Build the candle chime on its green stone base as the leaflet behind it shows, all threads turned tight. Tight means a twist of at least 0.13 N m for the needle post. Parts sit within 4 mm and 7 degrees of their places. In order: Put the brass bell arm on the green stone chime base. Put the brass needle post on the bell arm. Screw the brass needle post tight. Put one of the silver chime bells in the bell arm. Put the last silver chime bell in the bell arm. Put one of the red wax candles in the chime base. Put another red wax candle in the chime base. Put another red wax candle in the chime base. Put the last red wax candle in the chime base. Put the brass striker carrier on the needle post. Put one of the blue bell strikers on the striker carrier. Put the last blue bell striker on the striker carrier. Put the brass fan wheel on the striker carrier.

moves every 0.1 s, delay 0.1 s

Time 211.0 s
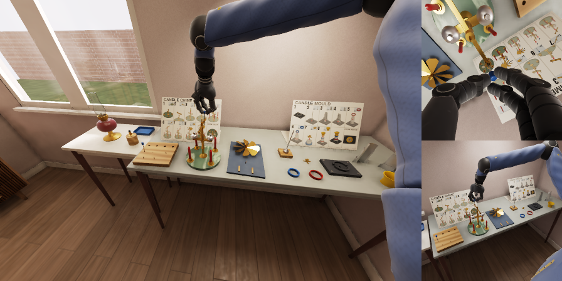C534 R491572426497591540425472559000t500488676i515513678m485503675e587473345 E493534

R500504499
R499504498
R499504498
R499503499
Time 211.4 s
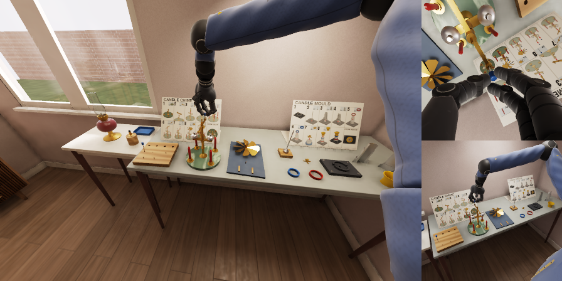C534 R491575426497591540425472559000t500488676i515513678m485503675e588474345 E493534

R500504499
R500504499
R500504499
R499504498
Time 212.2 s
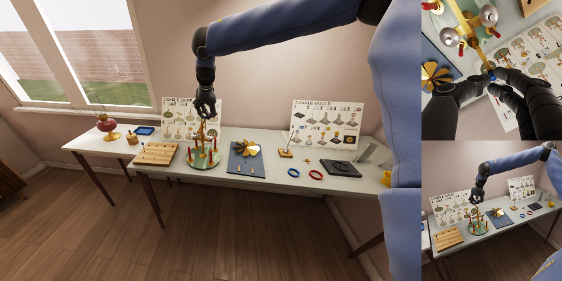C534 R492580426498591540425472559000t500487676i515513678m485503675e588476347 E493534

hold
hold
Rt500504499i500494498
Rt500501500i500499500m500500501
Rt500498500i500501500m500502500
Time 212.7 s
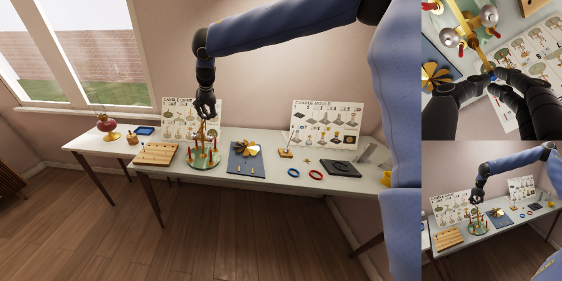C534 R492580426497591540425472559000t500487677i515513678m485503675e588476347 E493534

Rt500497500i500503500m500503500
Rt500496499i500504499m500505499
Rt500492499i500508499m500512501
Rt500492500i500508500m500515502
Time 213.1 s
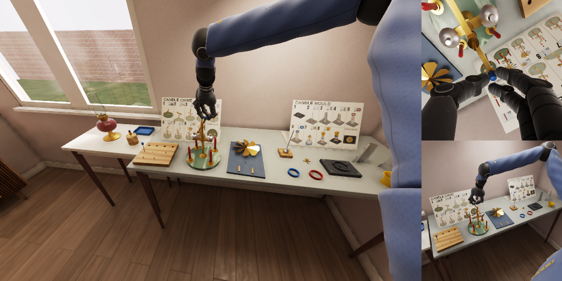C534 R492580426497591540425472559004t500484677i515516679m485505675e588476347 E493534

Ri500505500m500513502
Rm500509502
hold
R499495499
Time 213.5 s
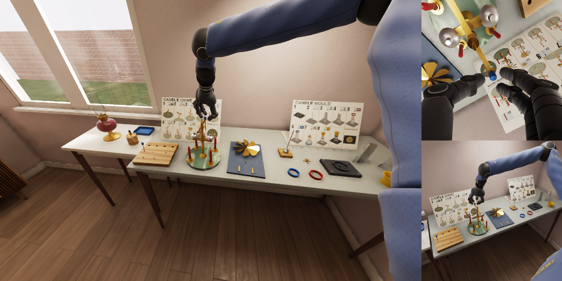C534 R492580426497591540425472559022t500477677i515523678m485520677e588476347 E493534

R499487499
R491483498
R476486497500499500500
R462493497500496499500e470498506
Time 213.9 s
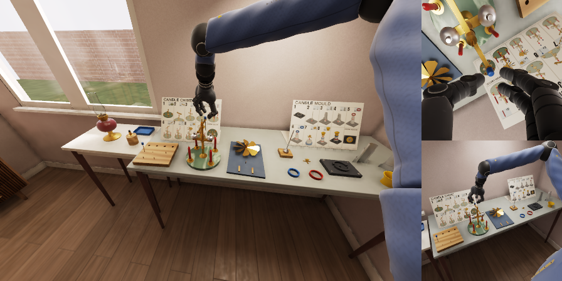C534 R490576426497591540425471559024t500476677i515523678m485522678e587474346 E493534

R453501497499494499500e464501509
R448506496499493500500e462505511
R447509495499492500500e463508512
R447511495499491501500e463511512
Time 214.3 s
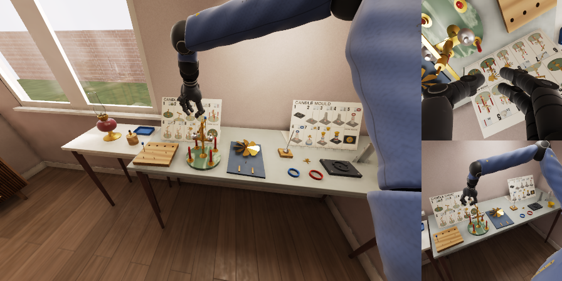C534 R472576425495592539420473554024t500476677i515523678m485522678e572474349 E493534

R447512496499491501500e464513512
R448514496499491501500e463514511
R448514496499490501500e464515510
R449516496499490501500e465517510
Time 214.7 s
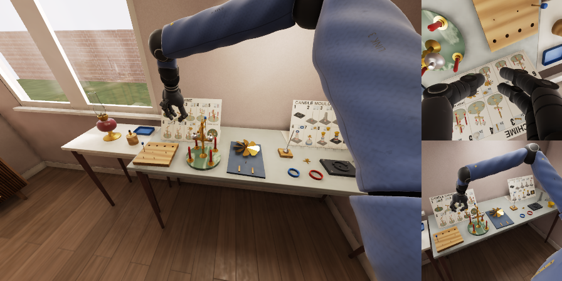C534 R448582424490593536414474543024t500476677i515523678m485522678e554478353 E493534

R449517496500490501500e464518509
R449519496500490501500e464519508
R450520496500491502500e464520507
R452521496500492502500e465522507
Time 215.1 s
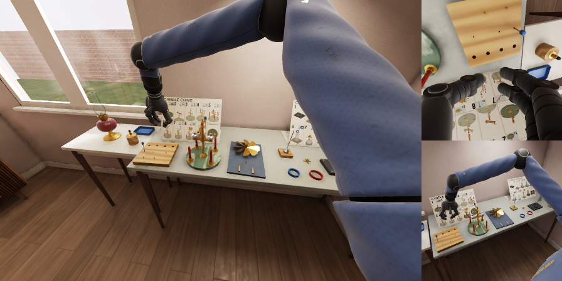C534 R426590423484593532408474530024t500476677i515523678m485522678e538484357 E493534

R454523495500492501500e465524506
R458523496500492501500e468523505
R465522497501494502500e474521504
R475518497501496501500
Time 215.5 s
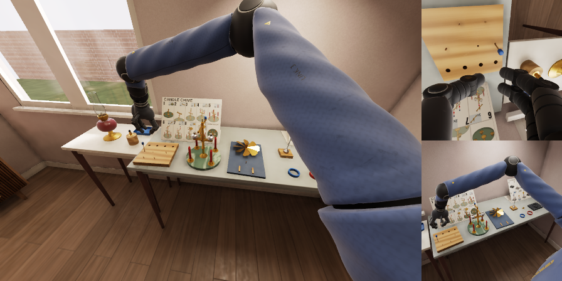C535 R406600422480594529405474519024t500476677i515523678m485522678e522493358 E493534

R484514498
R491509498
R497504499
hold
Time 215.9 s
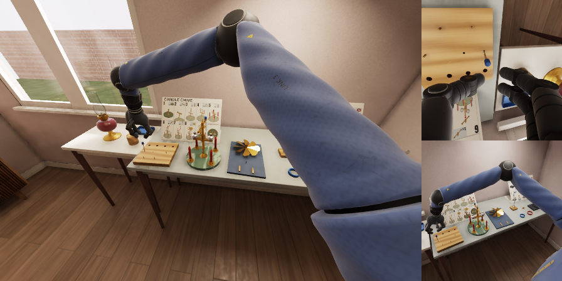C535 R398607421478593528405473516024t500476677i515523678m485522678e515498359 E493534

hold
hold
hold
R500499499
R501499499
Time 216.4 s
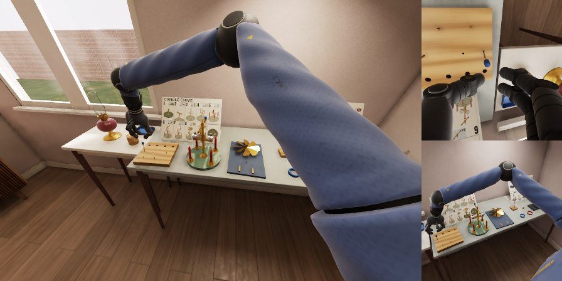C534 R398607421478593529405473516024t500476677i515523678m485522678e515498359 E493534

hold
hold
hold
R499506499
R498513498
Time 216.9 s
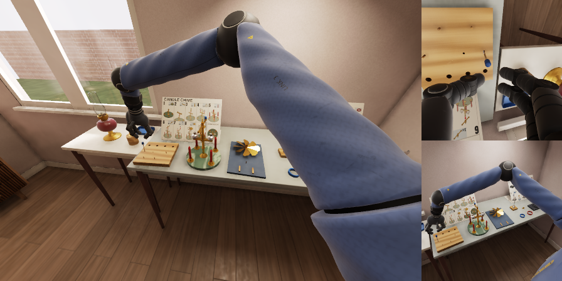C535 R398607421478593529405473516024t500476677i515523678m485522678e516498359 E493534

R498517498
R499516498
R499515498e498511504
R499511498e498509503
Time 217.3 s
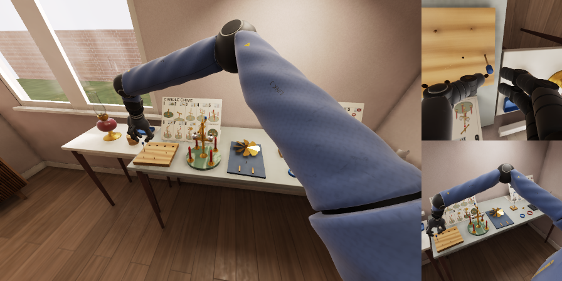C535 R398614421478593528405473516024t500476677i515523678m485522678e515503361 E493534

R499505498e499506502
R500501499e500504501
Re500503501
hold
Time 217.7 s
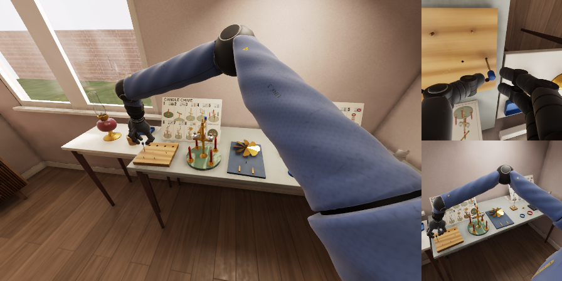C535 R398618421478593529405473516024t500476677i515523678m485522678e514504362 E493534

Rt500505500i500496500m500496500
Ri500495500m500495500
Rt500505500i500495500
Rt500505500i500495500m500495500
Rt500505500i500495500m500495500
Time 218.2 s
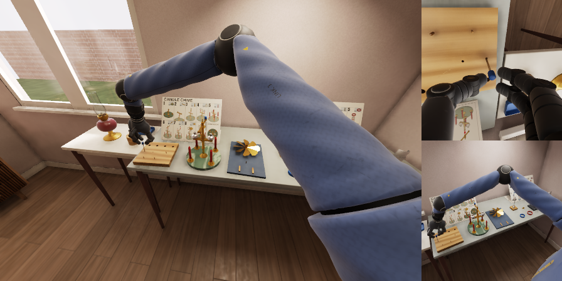C535 R398618421478593529405473516015t500481677i515519678m485518678e514504362 E493534

Rt500505500i500495500m500495500
Rt500505500i500495500m500495500
Rt500501500i500499500m500495500
Rm500495500
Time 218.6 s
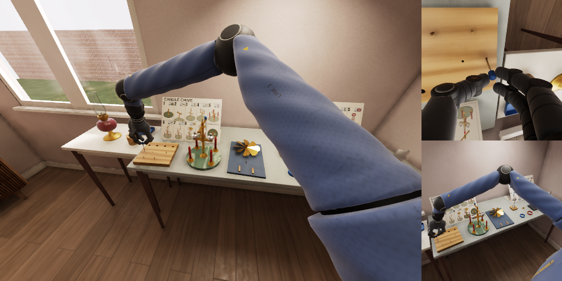C535 R398618421478593529405473516006t500486677i515515679m485513678e514504362 E493534

Rt500502499i500497499m500499500
Rt500507498i500494498m500498499
Rt500511496i500491497m500496498
Rt500512495i500489496m500494497
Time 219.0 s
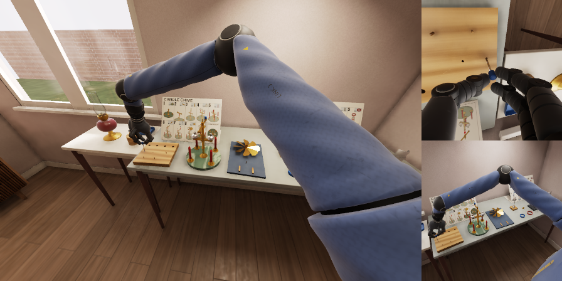C535 R398618421478593529405473516003t500486677i515515679m485509678e514504362 E493534

hold
Ri500488495
Rm500498499
hold
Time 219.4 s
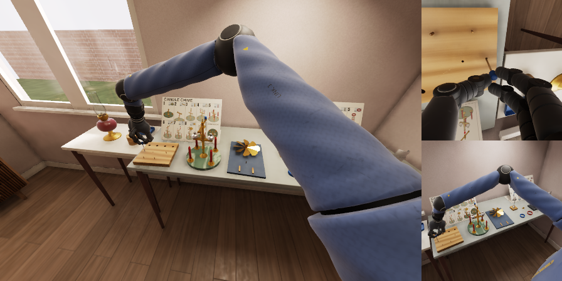C535 R398618421478593529405473516000t500489676i515515679m485504675e514504362 E493534

hold
R498495498
R497491498
R498487498
R500484499
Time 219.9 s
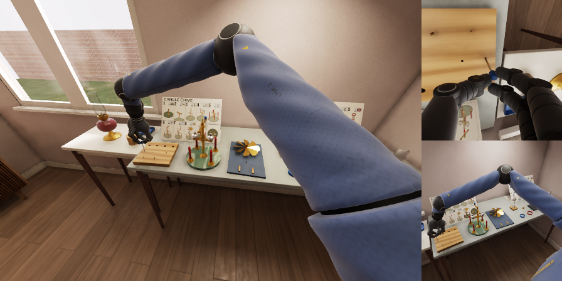C535 R397616421478593529405473516000t500489676i515515679m485504675e514503361 E493534

R503479498
R508476497e509486496
R519472494500502500500e518482497
R528469490499505500500e526479497
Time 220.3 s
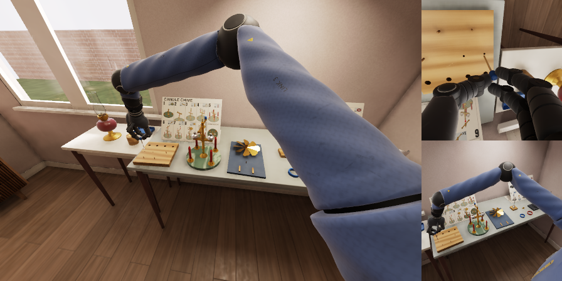C535 R399608420478593529405472516000t500489676i515515679m485504675e517498360 E493534

R536468488499507500500e532478497
R539468487499507500500e535478496
R542469486499508499500e535479494
R542470486499508499500e534480493
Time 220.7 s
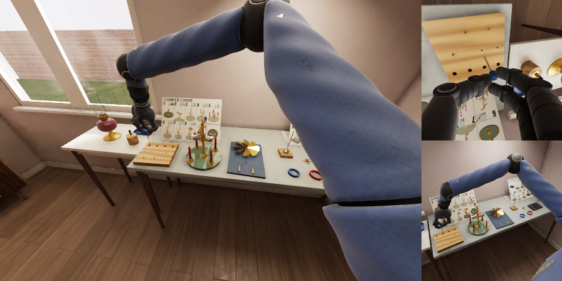C534 R414595415480593530407472524000t500489676i515515679m485504675e531488358 E493534

R542470486499509499500e534481492
R543471486499509499500e534481491
R543472485499509499500e534482490
R544472485499509499500e534483489
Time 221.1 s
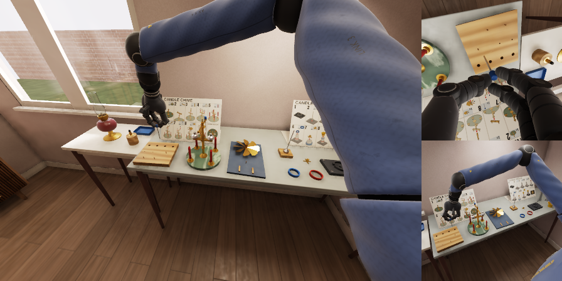C534 R433582410484593533411472536000t500489676i515515679m485504675e548478353 E493534

R544474485499509499500e534485488
R544474485499509499500e534485486
R545474485500509499500
R545475485500509499500
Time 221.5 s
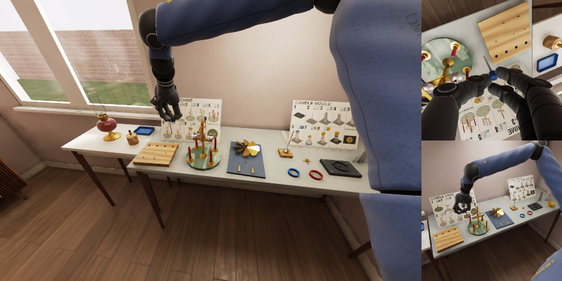C534 R452571403488593534417472547000t500489676i515515679m485504675e565470347 E493534

R545477485499509499500e535489484
R543480485499508499500e532482477
R538484487500506499500e526478473
R533488488500505499500e524485478
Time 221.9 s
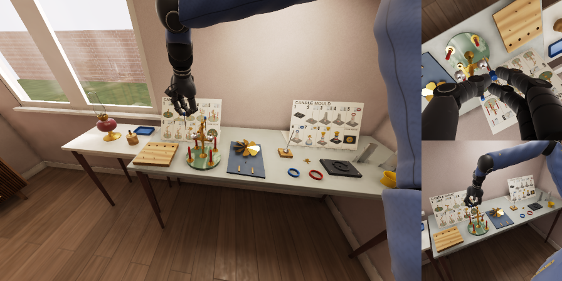C534 R472561397492593536423471557000t500489676i515515679m485504675e581463338 E493534

R525493491
R517497494
R509499497t500509496i500487495
hold
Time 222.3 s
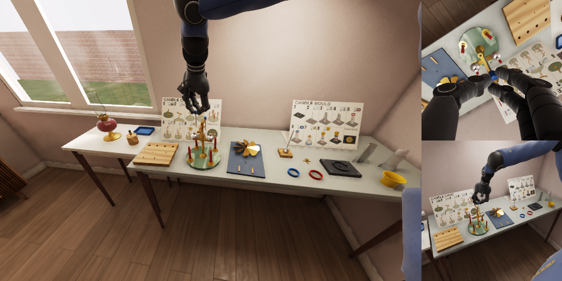C534 R484558394494593536426471561000t500489676i515515679m485504675e590459332 E493534

hold
hold
hold
hold
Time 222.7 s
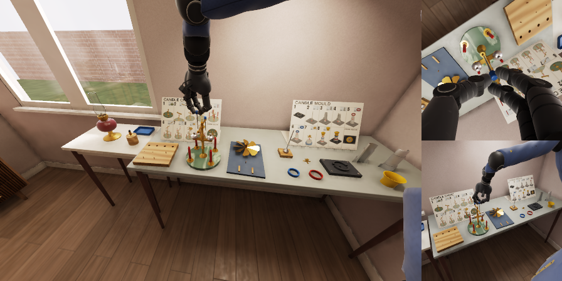C534 R485558393494593536426472561000t500489676i515515679m485504675e590459331 E493534

R500500498
R500502497502500500500
R500504497
R500504496502500500500
